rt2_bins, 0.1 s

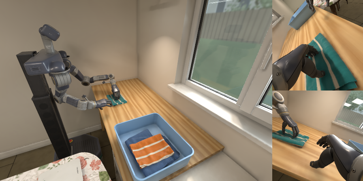R 356 -190 892, 40 38 -83, 90 0 43, 71, tips 15 4 125, 21 89 125, 4 90 125, -13 90 122, -27 88 110. L 505 49 817, 1 -2 -100, -3 100 -2, 70, tips 15 -4 124, 21 -89 126, 4 -89 125, -13 -90 122, -27 -90 109. Base. Camera 213 -1161 1542, 37 81 -46, 91 -42 0

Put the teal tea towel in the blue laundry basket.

0 128 128 128 128 128 128 68 128 128 128 128 128 128 128 128 128 128 128 128 128 128 128 128 128 128 128 129 129 70 128 128 128 128 128 128 128 128 128 128 128 128 128 128 128 128 128 128
